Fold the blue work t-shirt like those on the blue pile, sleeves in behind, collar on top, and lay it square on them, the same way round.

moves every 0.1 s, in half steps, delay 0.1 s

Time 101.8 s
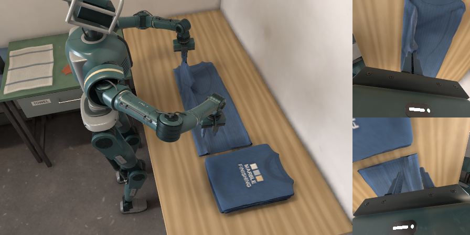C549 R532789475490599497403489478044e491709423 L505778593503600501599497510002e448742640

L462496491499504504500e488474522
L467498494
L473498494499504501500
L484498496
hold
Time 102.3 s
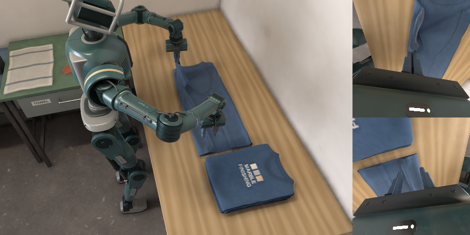C549 R532789475490599497403489478044e491709423 L495777591500600499600500506002e444737645

L500500500501500501500
hold
hold
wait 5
L501500501
L509502503
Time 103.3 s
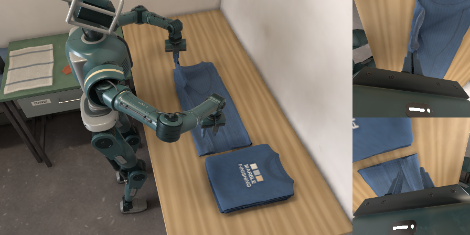C549 R532789475490599497403489478044e491709423 L495777591500600500600500506002e444737645

L520502505501498499500
L527504506
L531504508500498497500
L536506509500496497500
L541506509501496496500
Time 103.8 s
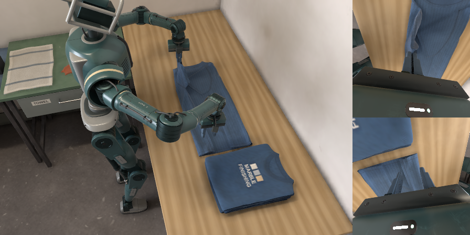C549 R532789475490599497403489478044e491709423 L501778592501600500600499507002e447737643

L544510509501496496500
L546512510501496496500
L544516511501496496500
L547520511500496494500
L547526511500496494500
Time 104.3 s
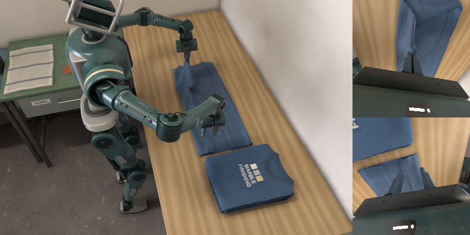C549 R532789475490599497403489478044e491709423 L511781595504600501599496511002e450738640

L546530510500496494500
L546534510501496496500
L546538510501496493500
L544542509501496493500e514506483
L541542509501494493500
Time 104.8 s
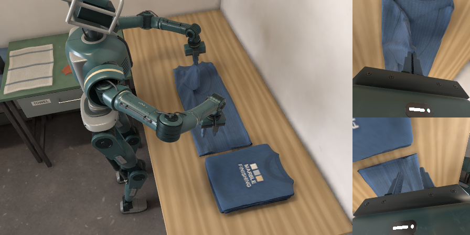C549 R532789475490599497403489478044e491709423 L523789598508600502599491514002e454740635

L540542510501494493500
L536544509501496493500
L533544506501496493500
L528544505500496494500
L524546506500494494500
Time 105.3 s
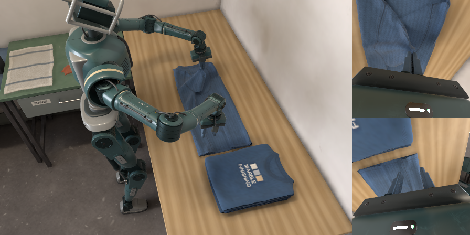C549 R532789475490599497403489478044e491709423 L534802600514599504597485519002e458744629

L521544506500494494500
L519542504500496494500
L514540502501496496500
L510538501500496497500
L509534503500496497500
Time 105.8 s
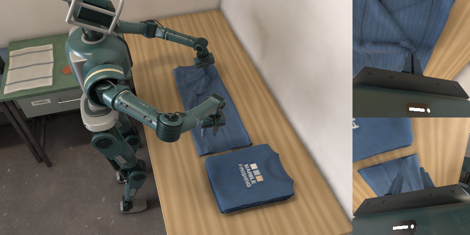C549 R532789475490599497403489478044e491709423 L538812601518598504596482523002e459747625

L507530504500496497500
L507524501
L503512500
L501504501
hold
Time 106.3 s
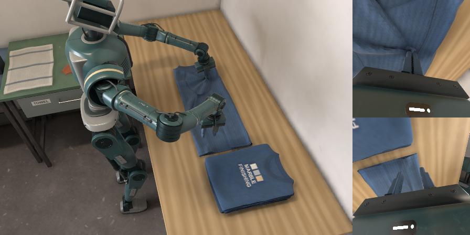C549 R532789475490599497403489478044e491709423 L540819601519598505595480525002e459750622

hold
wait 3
L500500500500500497540
L500500500500500497540
L500500500500500500540
L500498500
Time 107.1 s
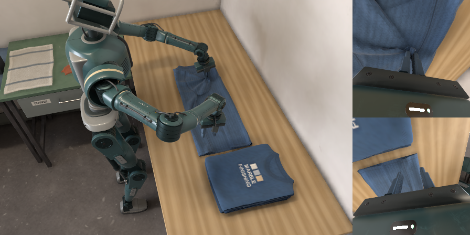C549 R532789475490599497403489478044e491709423 L540819601520598505595479525012e459750623

L503496500
L503492500
L504488501500502500500e503488506
L504482501500506500500
L503470503503512500500
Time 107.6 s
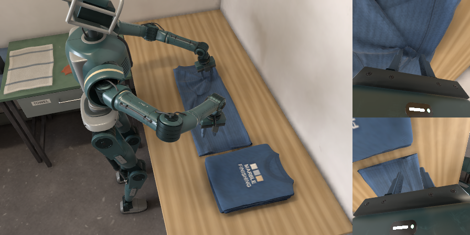C549 R532789475490599497403489478044e491709423 L541817602520598504595480524044e460749623

L499460501504520501500
L494450503507528501500
L490446502507532501500
L486440503506534503500
L483436501506536503500
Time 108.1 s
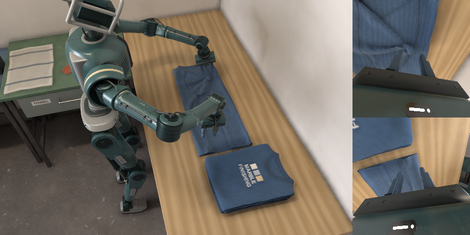C549 R532789475490599497403489478044e491709423 L540807602520598505598479504044e459744627

L482442499507536501500
L482446499507536501500e492472526
L480452501507536504500e495470523
L483458501507536504500
L487468502506532503500
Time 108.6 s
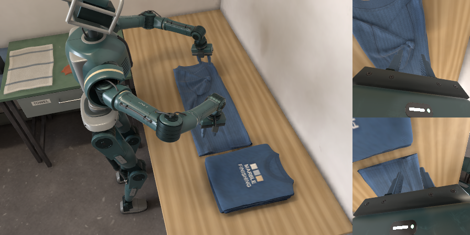C549 R532789475490599497403489478044e491709423 L535791602520598505594482471044e457737634

L490478502504528501500
L496488502503516500500
hold
hold
hold
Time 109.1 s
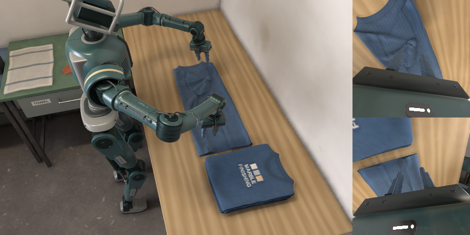C549 R532789475490599497403489478044e491709423 L533786603520598504587484453044e456735637

hold
B498501505
B490505519
B481509537
L494500503500500500500 B473512551
B470513557
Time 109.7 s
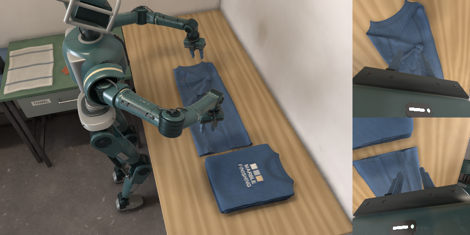C549 R529789488490599496406489469044e493709433 L518786616519598506591485461044e438735642

B472512553
B479509540
B489505521
L504500498 B498502510
B501502514
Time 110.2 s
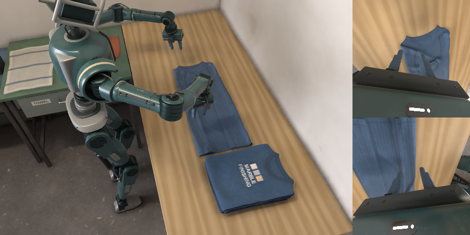C549 R521789505491599495410489458044e493709445 L495786630519598508595484472044e414735647

B501504528
B500508543
B500510555
B499512565
B499513572
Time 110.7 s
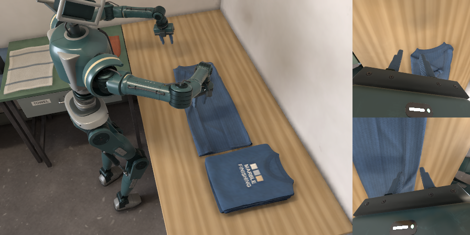C549 R522789531491599494418489443044e504709468 L476786650517598512598485488044e392735653

B499513576
B499513576
B499513575
B499512569
B499511562
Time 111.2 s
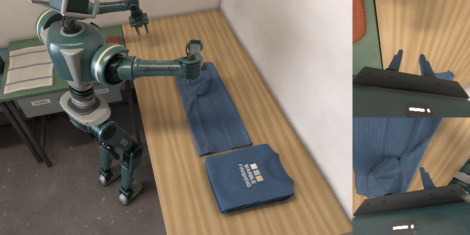C549 R513789569493599491435489425044e511709499 L439786673513598515598484513044e361735655

B499509552
B500507541
B500505527
B500502513
hold
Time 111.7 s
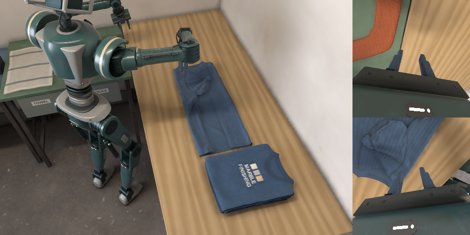C549 R503789592495599490447489416044e511709525 L414786683511598517595484528044e336735652

hold
hold
hold
hold
hold
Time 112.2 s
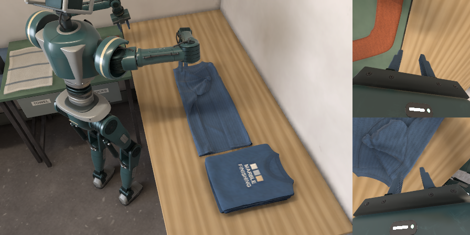C549 R503789592495599491447489416044e511709526 L414786683511598517595485528044e336735652

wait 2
R500498500
Re500508497 L500498500e499506501
Re500512494 Le500512503
Re500516494 Le500514503
Re500516494 Le500514503
Re500518494 Le500516503
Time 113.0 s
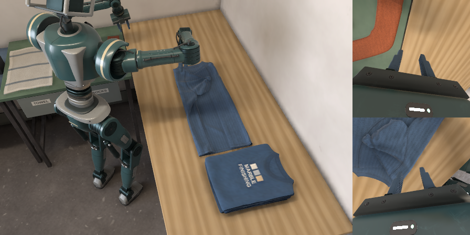C549 R503789592495599491447489416044e511712525 L414786683511598517595485528044e336737652

Re500522494 Le502520504
Re500524494 Le502522504
Re500526494 Le502522504
Re500526494 L500498500e502520504
Re498526496 Le502522504
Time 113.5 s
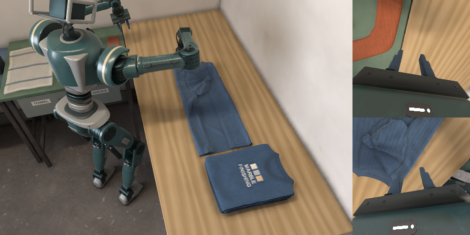C549 R503789591495599491447489416044e511717523 L414786683511598517595484528044e336742653

Re498528496 Le504524504
Re498530496 Le504524504
R499498501e498530496 L501498499e504524504
Re498530496 Le506526503
R500500500e497530497 Le506524503
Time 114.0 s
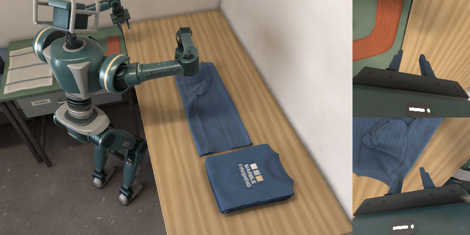C549 R503789592495599491447489416044e511725522 L414786683511598517595485528044e337748654

Re497528497 L500500500e506524503
Re499530499 Le506524503
Re497528500 Le506522503
Re497526500 Le506520503
R500502500e497524500 Le504518501
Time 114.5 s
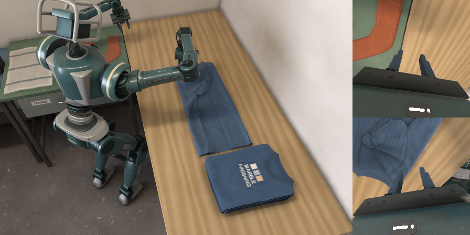C549 R503789591495599491447489416044e511733521 L414786683511598517595485528044e338754655

Re499518501 L500500500
Re499514501 Le503512500
L500502500
hold
Re500506500 Le500504500
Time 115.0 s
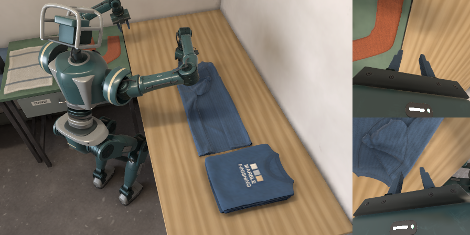C549 R503789591495599490447489416044e510737521 L414786683511598517595485528044e339758655

hold
hold
hold
hold
hold
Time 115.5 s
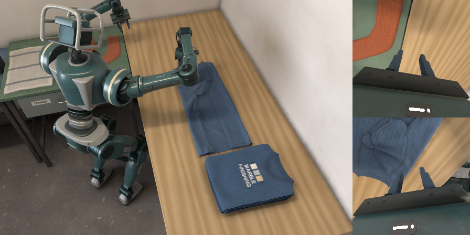C549 R503789591495599491447489416044e510738521 L414786683511598517595485528044e339758655

R507504507501498499503 L511504491501506499503
R513508512500494497500 L522508482503514500500
R517510516500490494500 L532510478506518500500
R519510518500490494500 L533512476506520500500
R522510521501490493500 L536512473506522500500
R523510522500488492500 L540512469506524500500
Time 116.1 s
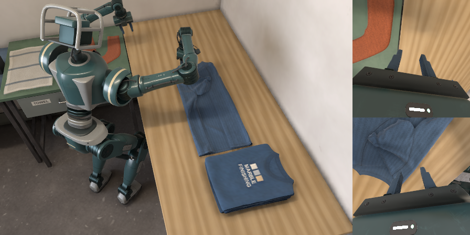C549 R506791595499600491452491413047e510738524 L420788679513597519597484516047e342759655

R525512523500488492500 L544512468507526498500
R526512525500486492500 L546514466507528498500
R529512527501486490500 L547516465507528498500
R531514529501486490500 L551516463507530498500
R531514529501486490500 L551514463507530498500
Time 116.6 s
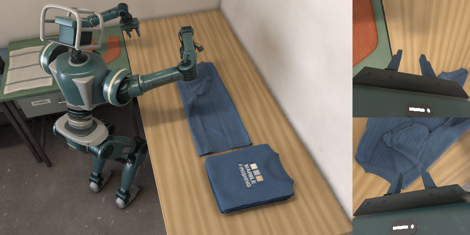C549 R513794601507599491462495408047e509738531 L431792670519596521598483492047e349761654

R531514529501484490500 L554514460508532500500e532500492
R532514530501484490500 L554516457508532500500e534502491
R532514530500484489500 L555516459508532497500e534500491
R531514532500484489500 L555518459507532498500e536506488
R532514533500482489500 L557516457508534500500e542508485
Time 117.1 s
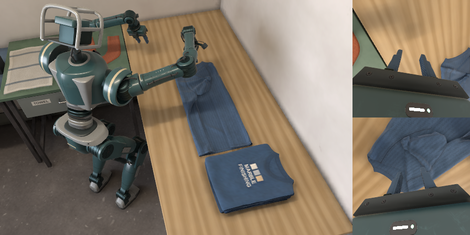C549 R521797609517598493475498403047e508739538 L446796659526594522591484463047e358762652

R533514532501482490500 L558518456508534500500e541508483
R533514532501484490500 L557518457508534497500e536502485
R532514533502484489500 L557516457508534497500
R531514532501484490500 L555516456510534498500
R531512532500484489500 L555516456508532500500
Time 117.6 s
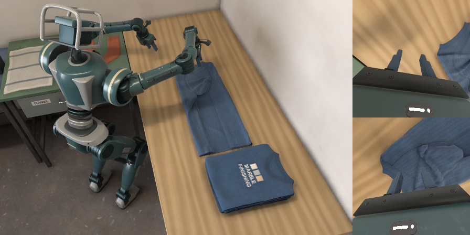C549 R530801618527596497490500401047e506741545 L461800648533592520575487435047e369763648

R532514530500484489500 L554516457507532498500
R531514529501484490500 L551516460507530498500
R529512530501486490500 L550516462507530498500
R528512529501486490500 L550514462507530498500
R526512528500486492500 L546514463507528498500
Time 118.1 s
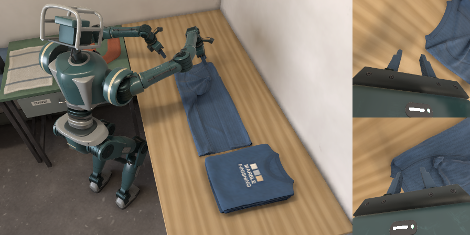C549 R538805626536593502504501400047e503744552 L475804637539591516553492416047e380765642

R525510523500488492500 L543512463507526498500
R523510525501488493500 L541512468507524498500
R520508522501488493500 L539510471507522498500
R519508521501490493500 L535510472506520500500
R519508518501492493500 L530510474504518498500e522494480
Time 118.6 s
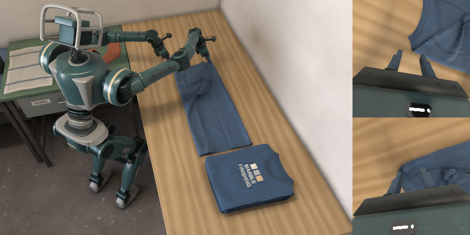C549 R544807633542591507516500401047e501747557 L486807628543589512532497405047e388766635

R516506515500492494500 L525508479504516498500
R507502510 L517504488
L505502494500504500500
R500500500 L500500500
hold
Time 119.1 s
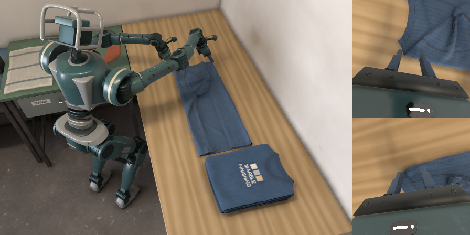C549 R547809636545589510521500402047e499749560 L492809624545589510521500402047e393765631

R500502500
R500506503 L501506501
R500512506 L504514504
R499518510499500499500 L506520505497500500500
R500522511496500499500 L506520505496500499500
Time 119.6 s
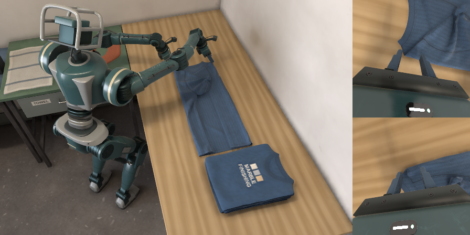C549 R547810637545589509521500402047e499750561 L492810624545589510521500402047e393766630

R500524511 L504522507
R500526511497500500500 L506524505497500500500
R500524511499498499500 L506524505497500500500
R500522511497500497500 L506522505496500499500
R500518508 L506520505
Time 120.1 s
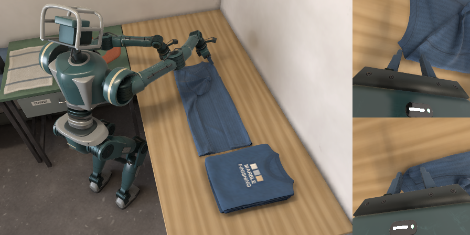C549 R547816640545589507521497402047e495754567 L494816626545589507521497402047e393769629

R499516507497500500500 L506516503
L503508503
R500502503
L499500501
hold
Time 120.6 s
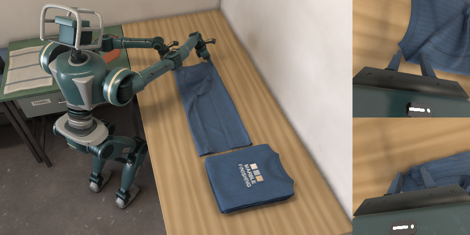C549 R547819641546589506521495402047e491757571 L495820627546589506521495402047e394771628

hold
hold
R501504499 L500504500
R501506499 L500506500
R500508500 L500508500
R500506500 L500506500
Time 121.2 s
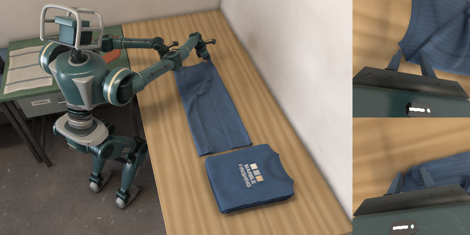C549 R547820641546589506521495402047e491758571 L494820627546589506521495402047e394771628

R500508500 L500508500
R500508500 L500508500
R500508500 L500508500
R500506500 L500506500
R500506500 L500506500
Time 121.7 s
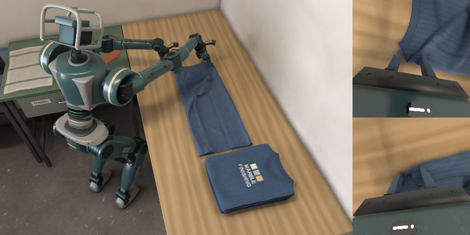C549 R547822641546589506521495402047e491759571 L494822627546589506521495402047e394772627

R500506500500500500497 L500506500
R500506500 L500508500
R500508500 L500508500
L500508500
R500508500
